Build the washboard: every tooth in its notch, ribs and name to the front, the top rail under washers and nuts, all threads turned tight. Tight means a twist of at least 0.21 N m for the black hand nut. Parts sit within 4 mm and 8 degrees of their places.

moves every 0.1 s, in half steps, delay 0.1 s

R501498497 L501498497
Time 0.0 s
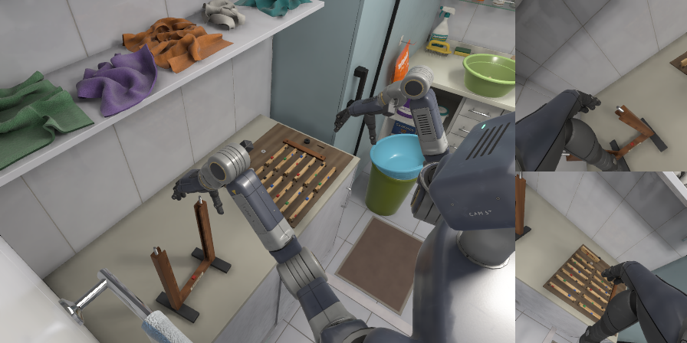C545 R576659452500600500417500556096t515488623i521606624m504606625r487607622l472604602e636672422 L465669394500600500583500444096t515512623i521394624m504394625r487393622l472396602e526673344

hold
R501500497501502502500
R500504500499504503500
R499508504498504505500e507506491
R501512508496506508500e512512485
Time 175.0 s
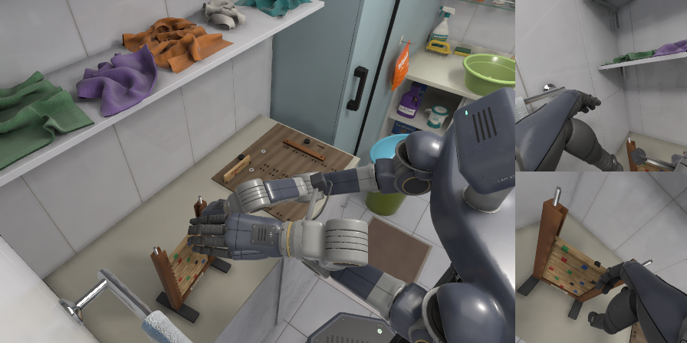C545 R474701391501600497415502552038t514520625i524573625m506573626r490541564l479539557e541690425 L484633345446571544583552519096t515512623i521394624m504394625r487393622l472396602e541679360

R550546584502502499500r500499501e561552561
R550546584502504499500r500499501l500500502e566550553
R549546582e572550544
R549546582502502499500e576548538
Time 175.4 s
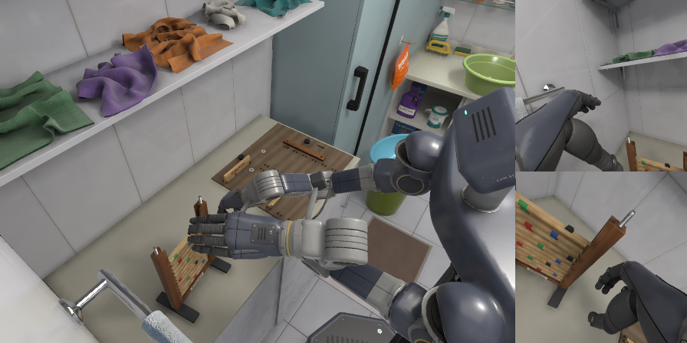C545 R484712410501600497416502554038t514520625i524573625m506573626r490540566l478539559e554702438 L484633346446571544583552519096t515512623i521394624m504394625r487393622l472396602e541679360

R550544584502504499500e579546531
R550544584e585544522
R551544581502502499500e586542513
R551544581503504501500e586538503
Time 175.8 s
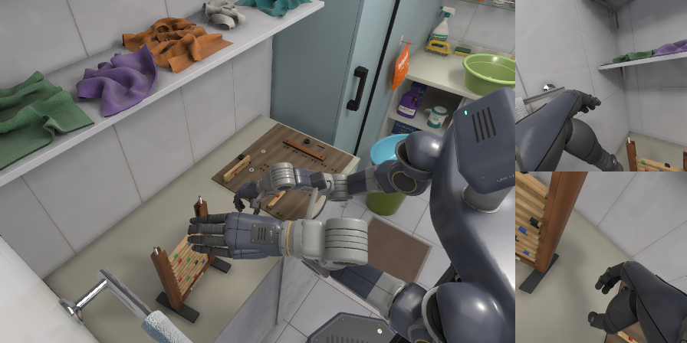C545 R494721427501600497417502556038t514520625i524573625m506573626r490540566l478539560e572713445 L484633346446571544583552519096t515512623i521394624m504394625r487393622l472396602e541679360

R551544581
R551544581500502500500
R551544581502504499500
R551542581
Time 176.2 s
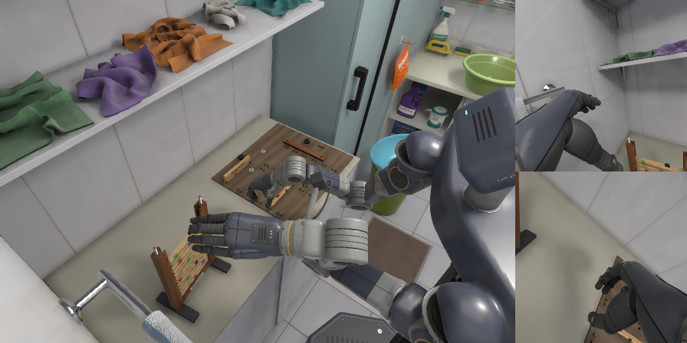C545 R506732448500600498418501558038t514520625i524573625m506573626r490540566l478539560e592721443 L484633346446571544583552519096t515512623i521394624m504394625r487393622l472396602e541679360

R551544581502502499500e557520471
R552544583502504499500e549516471
R551544581e540512470
R550542580503504501500e530510472
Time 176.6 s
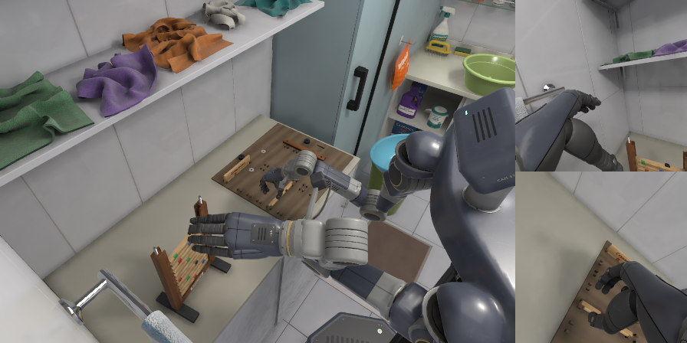C545 R516741464500600499420501559038t514520625i524573625m506573626r490540566l478539560e605726436 L484633346446571544583552519096t515512623i521394624m504394625r487393622l472396602e541679360

R547542576
R538540556
R523534534
R512520515500502500500
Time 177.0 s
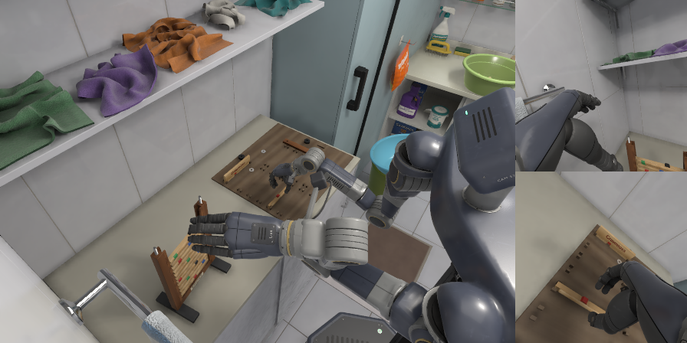C545 R526751481500600500420500561038t514520625i524573625m506573626r490540566l478539560e610728431 L484633346446571544583552519096t515512623i521394624m504394625r487393622l472396602e541679360

hold
hold
hold
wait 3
R499496498
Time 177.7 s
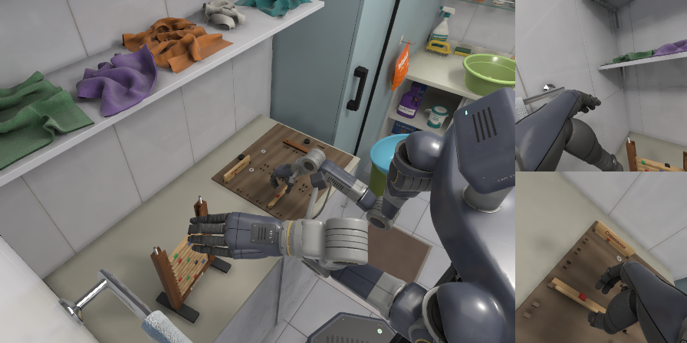C545 R527753482500600500421500561038t514520625i524573625m506573626r490540566l478539560e611728429 L484633346446571544583552519096t515512623i521394624m504394625r487393622l472396602e541679360

hold
R501498497
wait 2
R501512497t501507499i500496500m500495499
R501528497m500495499
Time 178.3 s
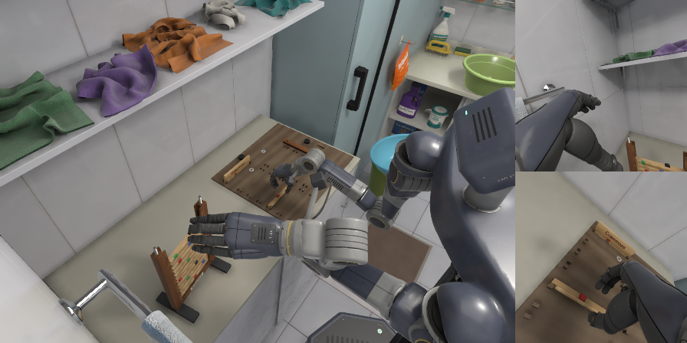C545 R526753482500600500421500561038t514520625i524573625m506573626r490540566l478539560e611728430 L484633346446571544583552519096t515512623i521394624m504394625r487393622l472396602e541679360

R501532497i500496500m500495500
R501526497t500504500i500496500m500496500
R503520497i500496500m500496500
R504514499t500503500i500496500m500495500
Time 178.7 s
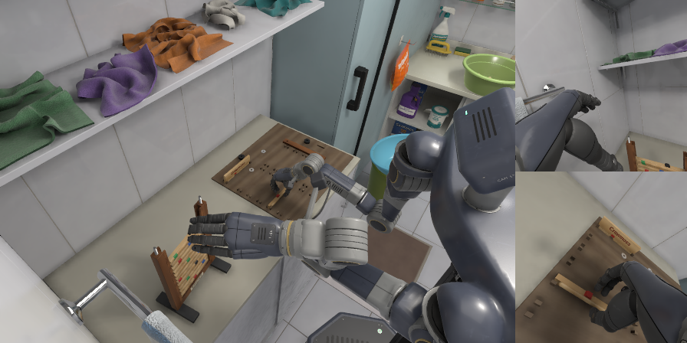C545 R526760482500600499421500561026t515527624i524568625m506567625r490540566l478539560e611729426 L484633346446571544583552519096t515512623i521394624m504394625r487393622l472396602e541679360

Rt500503500i500496500m500496500
R501500497t500504500i500496500m500496500
Ri500496500m500496500
Rt500504500i500495500m500496500
